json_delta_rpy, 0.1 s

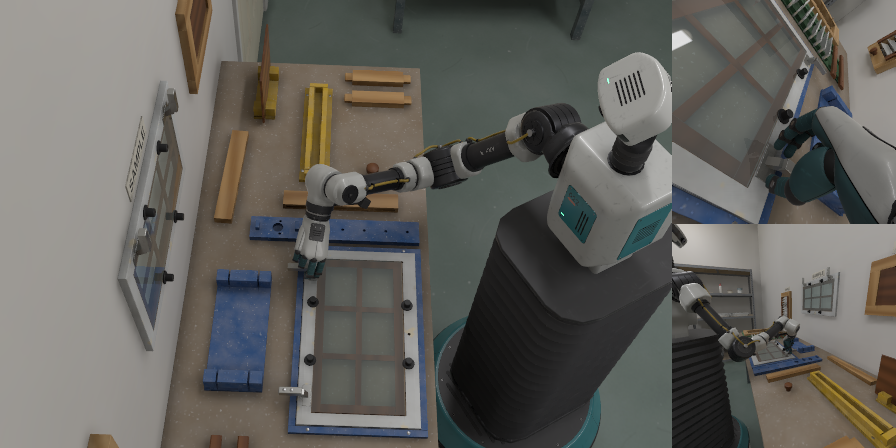R 513 -332 43, 19 -7 -98, 49 87 3, 30, tips 16 23 125, 24 69 126, 6 67 126, -10 40 66, -21 40 59. Base. Camera 971 553 1657, -29 -49 -82, -88 47 3

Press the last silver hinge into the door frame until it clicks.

{"arm": {"position": {"x": -0.4, "y": -1.7, "z": 11.7}, "grip": 0.30, "thumb": {"thumb_x": -1.2, "thumb_y": 1.8, "thumb_z": 0.2}, "index": {"index_x": -0.3, "index_y": -2.3, "index_z": -0.5}}}
